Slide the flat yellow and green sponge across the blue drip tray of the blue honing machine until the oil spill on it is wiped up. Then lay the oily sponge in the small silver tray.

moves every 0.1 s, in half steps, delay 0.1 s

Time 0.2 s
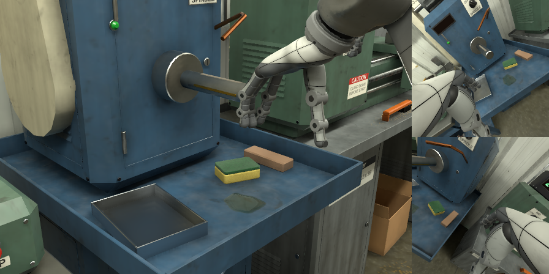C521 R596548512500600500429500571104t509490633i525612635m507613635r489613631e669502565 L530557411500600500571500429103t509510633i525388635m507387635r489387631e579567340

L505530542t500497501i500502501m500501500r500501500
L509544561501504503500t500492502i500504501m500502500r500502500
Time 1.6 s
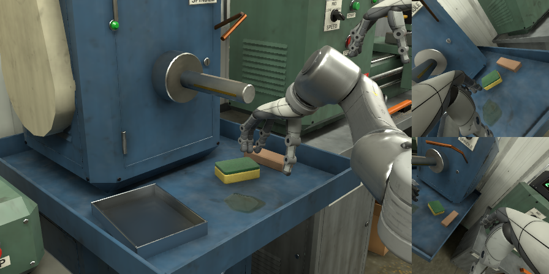C521 R596549512500600501429499571104t509490633i525612635m507613635r489613631e669502564 L532594468487599502555509417091t510503634i525397637m506394635r489394631e561560359

R500500504 L476532601504512506500t500486501i500498499m500503500
L474532600504514506500t500498500i500494498m500502500
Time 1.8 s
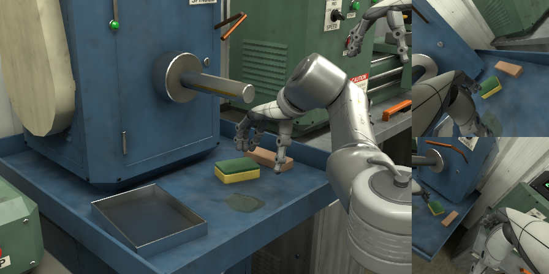C521 R596548512500600501429500571104t509490633i525612635m507613635r489613631e670502564 L529597478485599504551511415091t510501634i525393637m506395635r489396631e556569368

L471528597504514506500i500500499m500502500r500501500
L470522590504512506500t499505499i500502499m500501500r500501500
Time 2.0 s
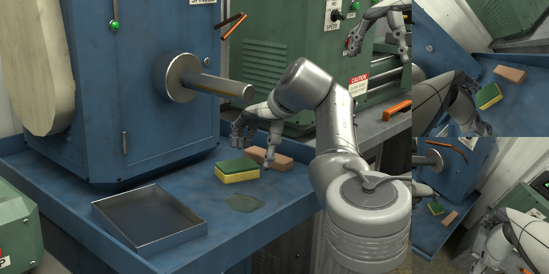C521 R596549512500600501429499571104t509490633i525612635m507613635r489613631e670502564 L526600489484599505546512412085t511496634i525392636m506397635r489396631e552576379

L474516572504510506500i500505500m500501500r500501500
L480512553503508503500i500505500
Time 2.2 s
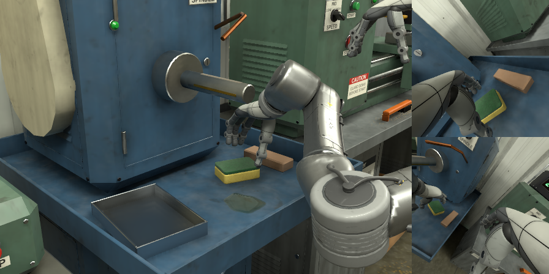C521 R596549512500600501429499571104t509490633i525612635m507613635r489613631e670502564 L523602498482598507542514411087t510499634i525394635m506397635r489397631e550580388

L489506530t500495500i500502500m500502500
L496504514t500499500i500502500m500501500
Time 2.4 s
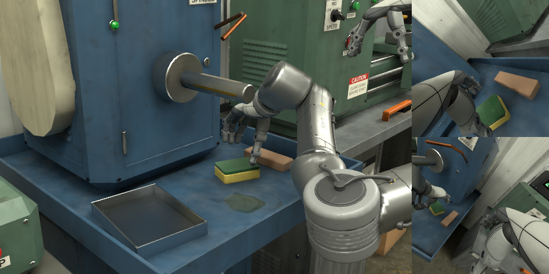C521 R596549512500600501429499571104t509490633i525612635m507613635r489613631e670502564 L521603503482598508540515410085t510500634i525397635m506398635r489397631e549582393

Lt500501500
hold
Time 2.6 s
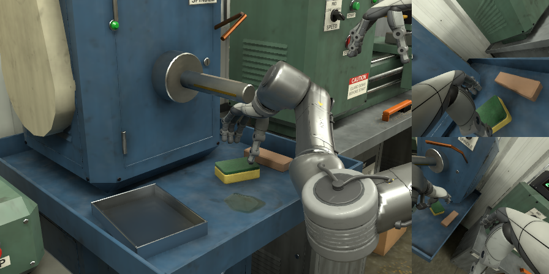C521 R596548512500600501429499571104t509490633i525612635m507613635r489613631e670502564 L521603503482598508540515410083t511497634i525398635m506399635r489397631e548583394

hold
hold
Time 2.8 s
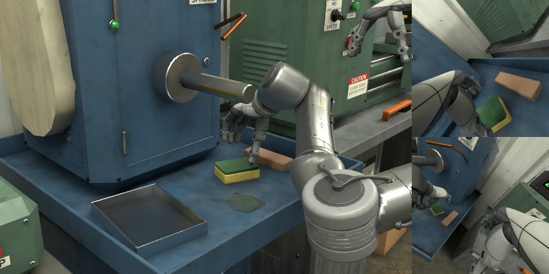C521 R596548512500600500429500571104t509490633i525612635m507613635r489613631e670502564 L521603503482598508540515410084t510499634i525398635m506399635r489397631e549583394

L498502504
L499504506
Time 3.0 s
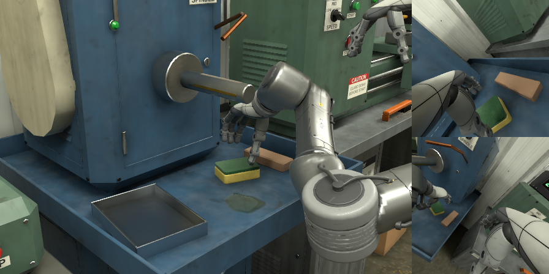C521 R596549512500600500429500571104t509490633i525612635m507613635r489613631e670502564 L521603503482598508540515410084t510499634i525398635m506399635r489397631e549583394

hold
hold
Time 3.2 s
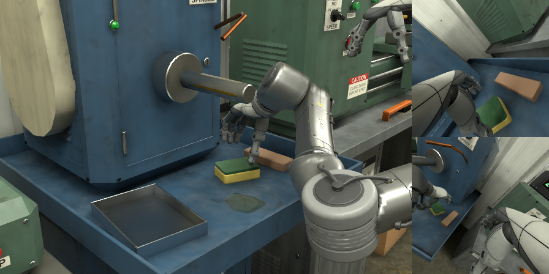C521 R596548512500600500429500571104t509490633i525612635m507613635r489613631e670502564 L521604504482598508540515410084t510499634i525398635m506399635r489397631e548583394

L499504502r500501500
L498516504t500499500r500503500
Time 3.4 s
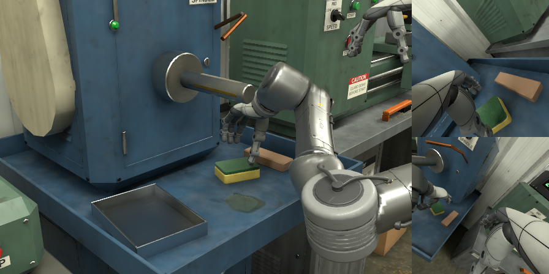C521 R596549512500600500429500571104t509490633i525612635m507613635r489613631e670502564 L521604504482598508540515410084t510499634i525398635m506399635r489397631e548583394

L498528505500498500500t500493500i500503500m500502500r500504500
L493534501t500499500i500501500r500501500
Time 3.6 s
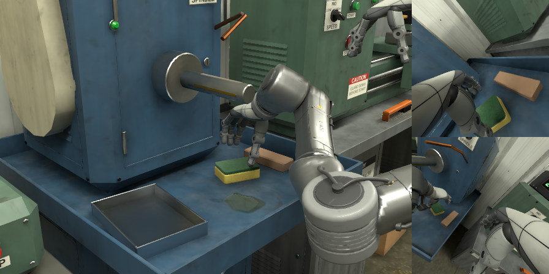C521 R596548512500600500429500571104t509490633i525612635m507613635r489613631e670502564 L521606504482598508540515410084t511499634i525398635m506399635r489399631e549584394

L488536497t500499500m500501500r500502500
L490536498t500490500i500506500m500504500r500501500
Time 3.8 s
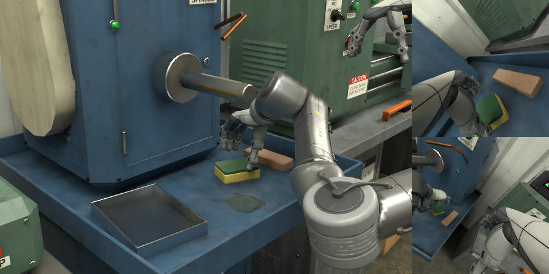C521 R596549512500600500429500571104t509490633i525612635m507613635r489613631e670502564 L520609503482598508541515410080t511496634i525400635m506400635r489400631e549586394

L494530499t500499500i500501500m500501500
L497518501t500497500i500502500m500502500
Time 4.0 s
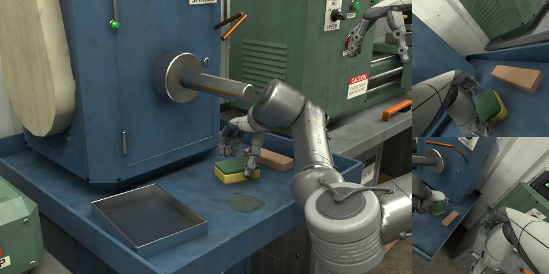C521 R596549512500600500429500571104t509490633i525612635m507613635r489613631e670502564 L519613503482598508541515410073t512492634i524403636m506402635r489401631e550588393

Lt499505500i500499500m500499500
hold
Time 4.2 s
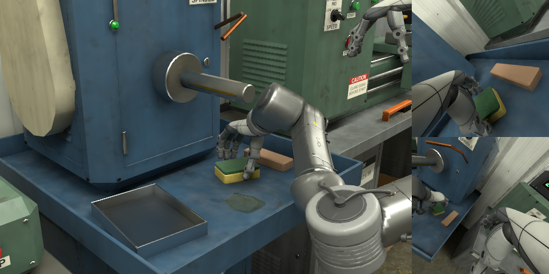C521 R596549512500600500429500571104t509490633i525612635m507613635r489613631e670502564 L518614503482598508541515410074t511493634i525402636m506402635r489401631e551589393

Lt500499500i500501500m500502500r500502500
Lt501494500i500505500m500506500r500506500
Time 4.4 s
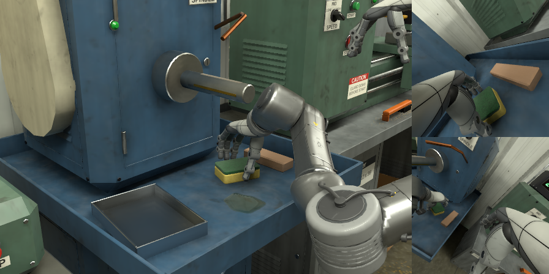C521 R596549512500600500429500571104t509490633i525612635m507613635r489613631e670502564 L518614503481598508541515410076t511495634i525402636m506402635r489401631e551589393

Lt502491500i500508500m500509500r500509500
Lt502490500i500510500m500510500r500510500
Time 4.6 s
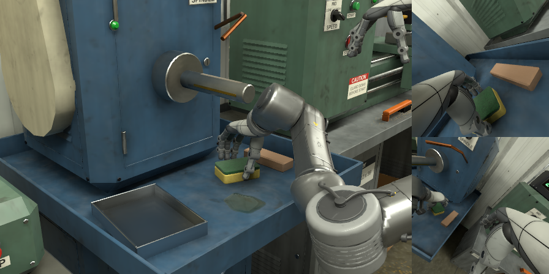C521 R596549512500600500429500571104t509490633i525612635m507613635r489613631e670502564 L518614503481598508541515410069t512491634i524406636m506406635r489405631e551589393

Lt500497500i500505500m500505500r500505500
Lt500497500i500505500m500505500r500505500
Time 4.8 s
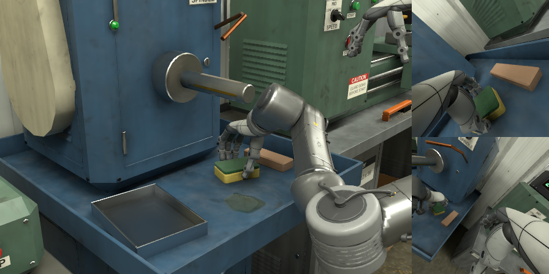C521 R596549512500600500429500571104t509490633i525612635m507613635r489613631e670502564 L518614503481598508541515410059t512487634i525411636m506411635r489411631e551589393

Li500505500m500504500r500504500
Lt501496500
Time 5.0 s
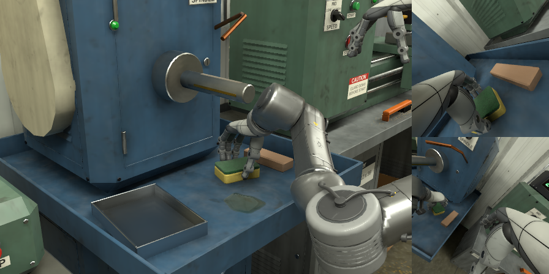C521 R596549512500600500429500571104t509490633i525612635m507613635r489613631e670502564 L518614503481598508541515410058t512487634i525413636m506413635r489413631e551589393

hold
hold
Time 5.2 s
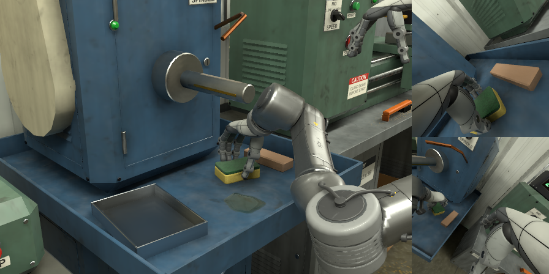C521 R596549512500600500429500571104t509490633i525612635m507613635r489613631e670502564 L518614503481598508541515410056t512487634i525415636m506415636r489414631e551589393

Lt501496500
hold
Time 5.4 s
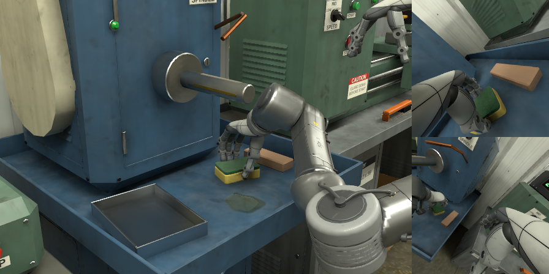C521 R596549512500600500429500571104t509490633i525612635m507613635r489613631e670502564 L518614503481598508541515410056t512487634i525415636m506415636r489415631e551589393

Lt501495500
Lt500494499i500504499m500502499r500504500
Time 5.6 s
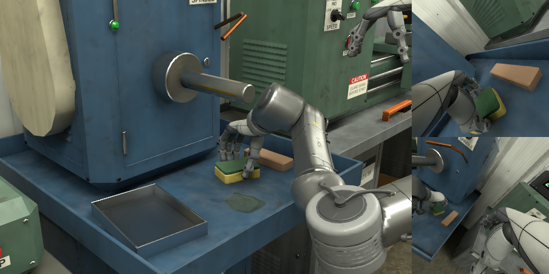C521 R596549512500600500429500571104t509490633i525612635m507613635r489613631e670502564 L518614503481598508541515410055t512487634i525415636m506415636r489415631e551589393

Lt501483498i500510499m500505499r500506500
Lt502473494i499515497m500509498r500506500
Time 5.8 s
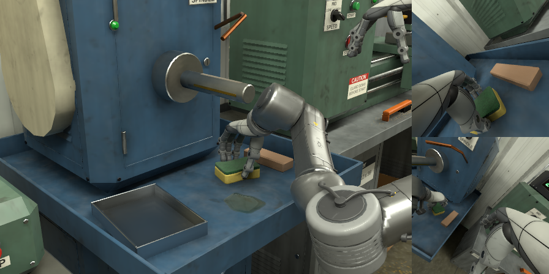C521 R596549512500600500429500571104t509490633i525612635m507613635r489613631e670502564 L518614503481598508541515410053t513485634i525416635m506415635r489416631e551589393

Lt502474495i499514498m500509499r500505500
Lt501484497r500506500
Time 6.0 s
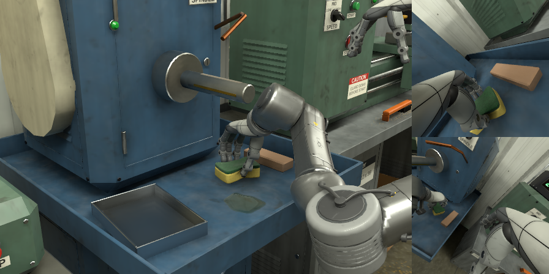C521 R596549512500600500429500571104t509490633i525612635m507613635r489613631e670502564 L518614503481598508541515410038t514475633i524422635m506419634r489419631e551589393

Lt500493500i500507500r500507500
Lt499497500i500505500m500504500r500507500
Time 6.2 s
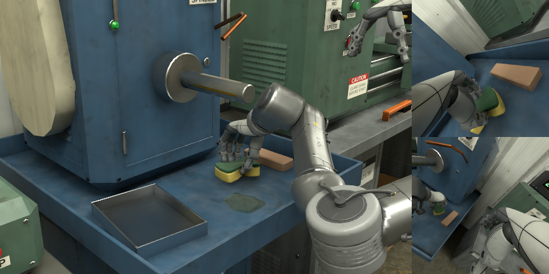C521 R596548512500600500429500571104t509490633i525612635m507613635r489613631e670502564 L518614503481598508541516410033t515472633i524424635m506422635r489421632e551589393

Lt500497500i500503500r500506500
Lt500497499r500505499
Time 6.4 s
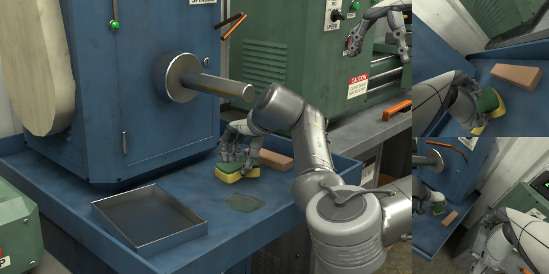C521 R596548512500600500429500571104t509490633i525612635m507613635r489613631e670502564 L518614503481598509541516410036t514476634i525423635m506422635r489424632e551589393

Lt500497500
Lt500497500i500503500r500504499
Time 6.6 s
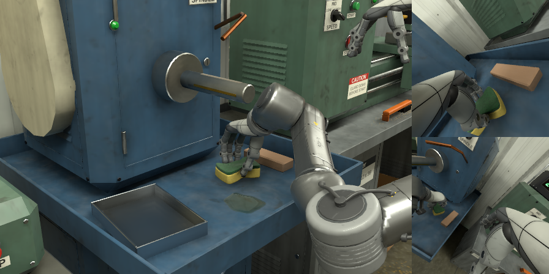C521 R596549512500600500429500571104t509490633i525612635m507613635r489613631e670502564 L518614503481598509541516410039t514478634i525423635m506423635r489426632e551589393

Li500502500m500502500
Lt501495499
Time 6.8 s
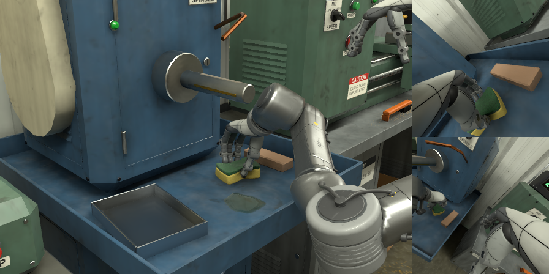C521 R596549512500600500429500571104t509490633i525612635m507613635r489613631e670502564 L518614503481598509541516410041t513481634i525423636m506423635r489427631e551589393

L504506500500498500500t501495499
L517510492500496500500
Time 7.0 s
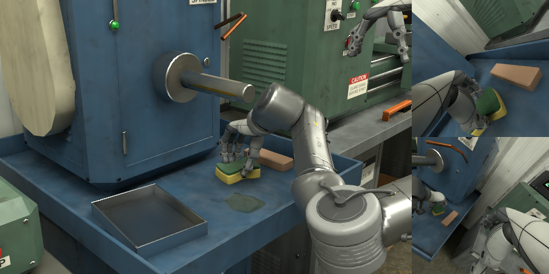C521 R596549512500600500429500571104t509490633i525612635m507613635r489613631e670502564 L519614503481598508541516410042t513481634i525422636m506423635r489427631e551589393

L534512483500494500500t501495500
L555508470500492500500
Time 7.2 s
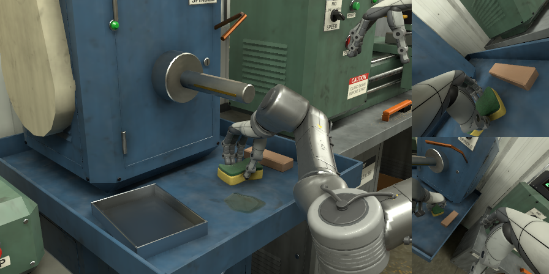C521 R596549512500600500429500571104t509490633i525612635m507613635r489613631e670502564 L521614501481598509542516411043t513482634i525422636m506423635r489427631e551589392

L567508460498490499500m500502500
L563508454498490499500
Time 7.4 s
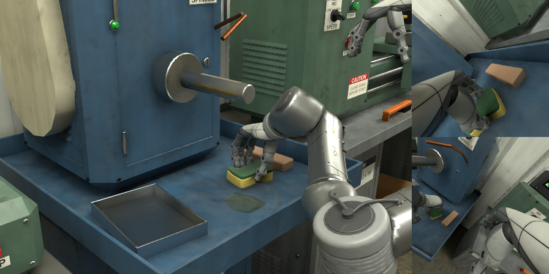C521 R596549512500600500429500571104t509490633i525612635m507613635r489613631e670502564 L527615497480598508545517413044t513482635i525422636m506423635r489427631e553591388

L545508454498492499500
L515506458496494498500i500503499
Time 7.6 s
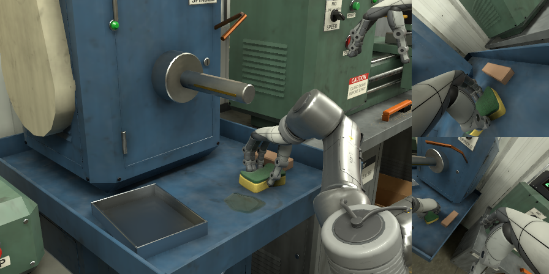C521 R596548512500600500429500571104t509490633i525612635m507613635r489613631e670502564 L533615492479598508548517414044t513482635i525422636m506422636r489427632e555591384

L487506466497496497500
L470508473499498497500
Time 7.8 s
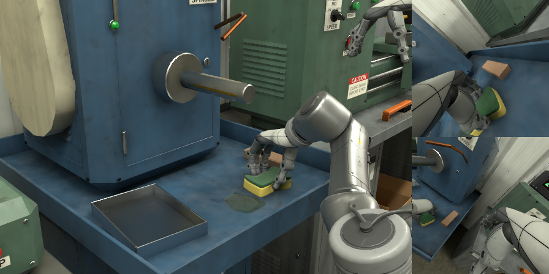C521 R596548512500600500429500571104t509490633i525612635m507613635r489613631e670502564 L534615487480598507550516415044t513482635i525422636m506422636r489427632e556590379

L461506476
L460506477
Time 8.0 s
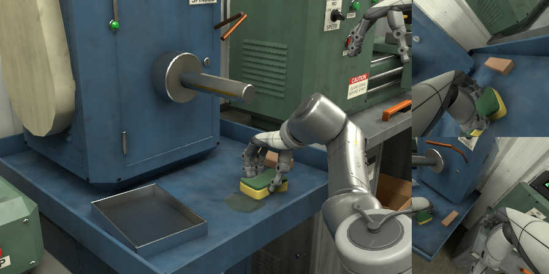C521 R596548512500600500429500571104t509490633i525612635m507613635r489613631e670502564 L531615484480598507551516415044t513482635i525422635m506422636r489427631e557589376

L459504479
L459506479i500502500
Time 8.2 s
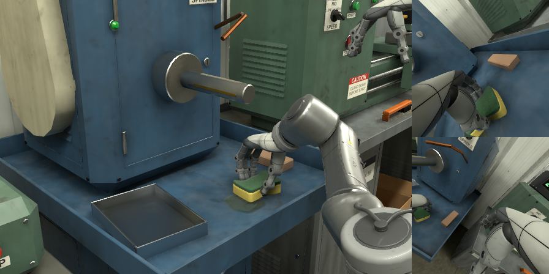C521 R596548512500600500429500571104t509490633i525612635m507613635r489613631e669502564 L526615482480598507551516415044t513482635i525422635m506423636r489427631e557586373

L458506476
L460504477
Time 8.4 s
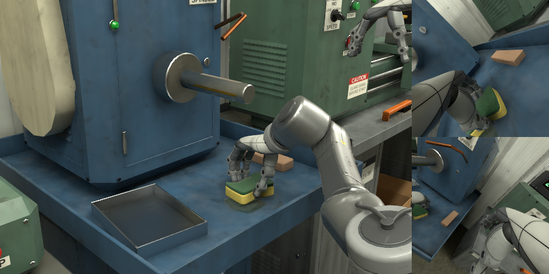C521 R596548512500600500429500571104t509490633i525612635m507613635r489613631e669502564 L522615479480598507551516415044t513482635i525422635m506423636r489427631e558584371

L457504478
L457506478
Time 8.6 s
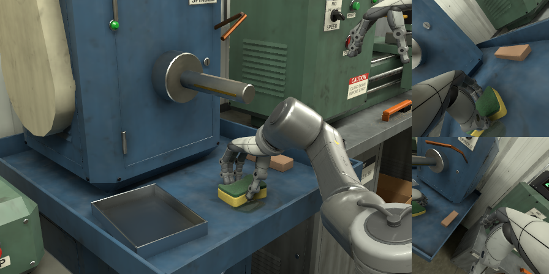C521 R596548512500600500429500571104t509490633i525612635m507613635r489613631e670502564 L518615476480598507551516415044t513482635i525421636m506423636r489427632e558582369

L458506476
L458504476
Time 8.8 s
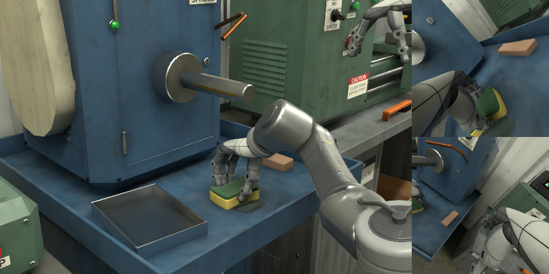C521 R596548512500600500429500571104t509490633i525612635m507613635r489613631e670502564 L513615474480598507551516415044t513482635i525421636m506423636r489427631e559580367

L461504474
L476506465
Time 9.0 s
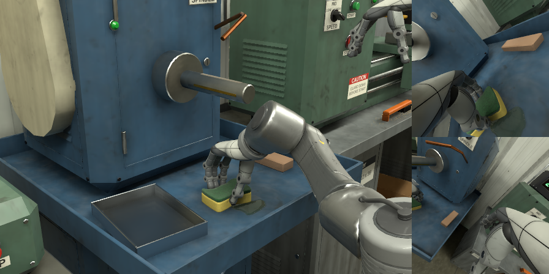C521 R596548512500600500429500571104t509490633i525612635m507613635r489613631e670502564 L509615471480598507551516415044t513482635i525421636m506423636r489427632e559578365

L495506458
L514506456
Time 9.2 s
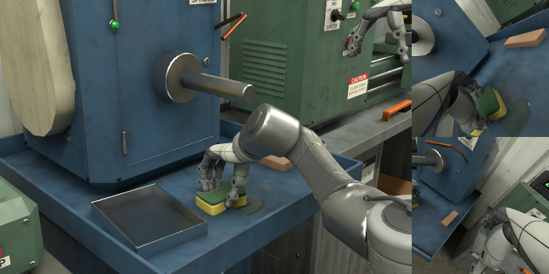C521 R596549512500600500429500571104t509490633i525612635m507613635r489613631e670502564 L507615467480598507551516415044t513482635i525421636m506422636r489427632e560576363

L529506465e527460455
L537506486e522476466
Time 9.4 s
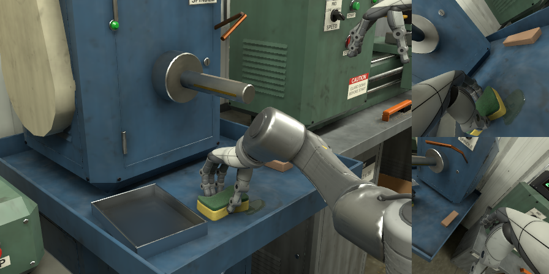C521 R596548512500600500429500571104t509490633i525612635m507613635r489613631e670502564 L509615462480598507551516415044t513482635i525421636m506422636r489427632e563573358

L541506506
L540506518
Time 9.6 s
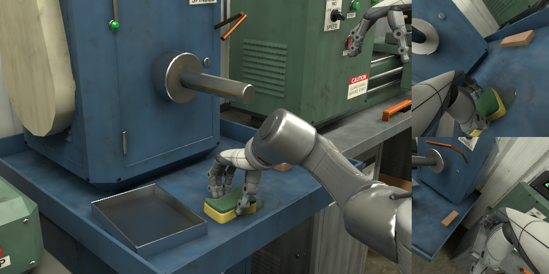C521 R596548512500600500429500571104t509490633i525612635m507613635r489613631e670502564 L513615461480598507551516415044t513482635i525421636m506422636r489427632e565570355

L539506524
L540504527
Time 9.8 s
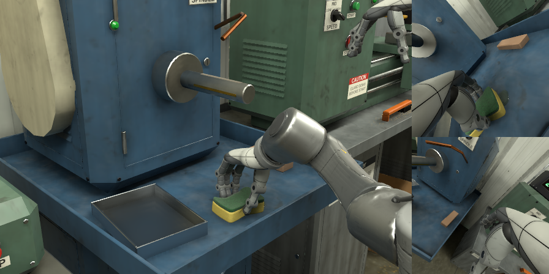C521 R596548512500600500429500571104t509490633i525612635m507613635r489613631e670502564 L517615462480598507551516415044t513483635i525421636m506422636r489427632e565571355

L542504528
L542506528t501494499
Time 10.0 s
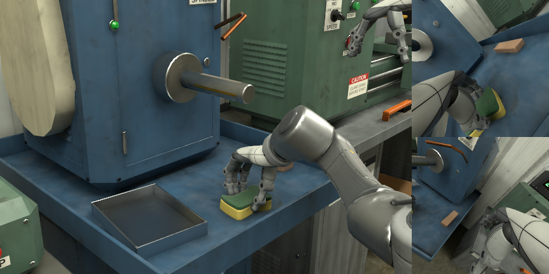C521 R596549512500600500429500571104t509490633i525612635m507613635r489613631e670502564 L522615465480598506551516415044t513483635i525421636m506422636r489427632e565573356

L540506529
L540504529
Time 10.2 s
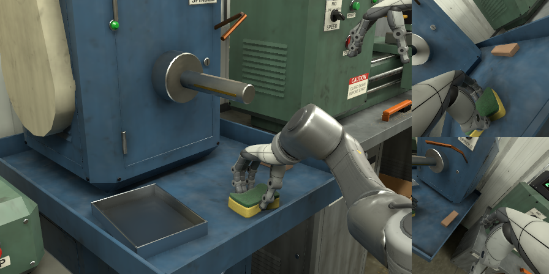C521 R596548512500600500429500571104t509490633i525612635m507613635r489613631e670502564 L526615467480598506551516415044t513483634i525421636m506422636r489427632e564576357

L541506530
L543506531
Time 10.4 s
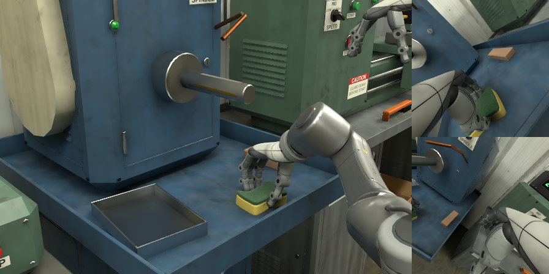C521 R596548512500600501429500571104t509490633i525612635m507613635r489613631e670502564 L530615470480598506551516415045t513483634i525421636m506423636r489427632e563578359

L547504532
L549504533
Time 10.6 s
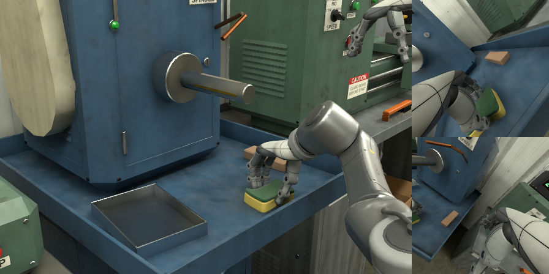C521 R596548512500600501429500571104t509490633i525612635m507613635r489613631e670502564 L535615473480598506551516415045t513483634i525421636m506423636r489427632e562581362

L547504532
L542504528
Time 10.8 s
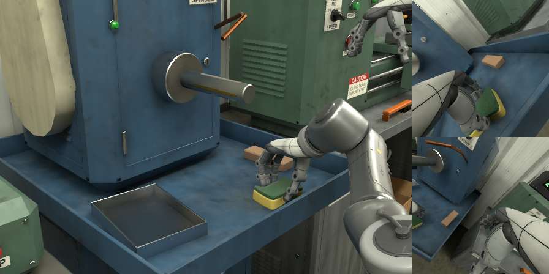C521 R596548512500600501429500571104t509490633i525612635m507613635r489613631e670502564 L540615476480598506551516415045t513483634i525421636m506423636r489427632e561584365

L531506523
hold
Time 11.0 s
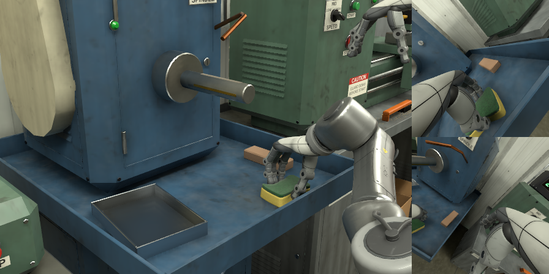C521 R596548512500600500429500571104t509490633i525612635m507613635r489613631e670502564 L544615478480598506551516415045t513483634i525421636m506423636r489427632e560587368

L506504507
L503504503
